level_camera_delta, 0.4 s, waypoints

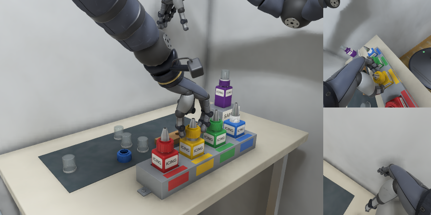R 35 60 957, 0 100 0, -70 0 72, 96, tips 15 -12 123, 21 106 124, 4 106 125, -13 107 122, -28 104 102. L 72 268 592, 0 100 0, -78 -1 -62, 44, tips 15 -17 124, 24 -76 125, 6 -77 125, -10 -40 66, -21 -40 59. Camera 374, 0 34 94, 100 0 0

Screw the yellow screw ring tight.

R500500500 L500500500500500500497t500497500i499503500m500503500r500500500l500500500
